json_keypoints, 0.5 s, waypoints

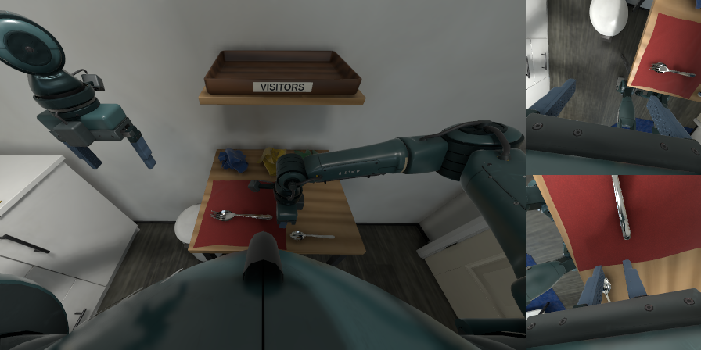R 364 -58 55, 0 1 -100, 100 -3 0, 30. L 383 305 273, 0 0 -100, 0 -100 0, 110. Base. Head 0 48. Camera 108 0 536, 67 0 -74, 0 -100 0
{"right": {"points": [363.7, -59.2, 175.5, 339.2, -57.7, 55.3, 389.3, -59.2, 55.6]}, "left": {"points": [382.6, 305.2, 393.4, 382.7, 240.2, 273.4, 382.6, 370.2, 273.3]}, "base": [0.0, 0.0, 0.000], "head": [0.001, 0.838]}

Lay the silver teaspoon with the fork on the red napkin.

{"right": {"points": [341.1, -131.7, 170.8, 316.3, -130.3, 50.8, 366.4, -132.6, 50.8]}, "left": {"points": [382.6, 305.2, 393.4, 382.8, 240.2, 273.4, 382.6, 370.2, 273.4]}, "base": [-0.2, -0.1, 0.000], "head": [0.003, 0.836]}
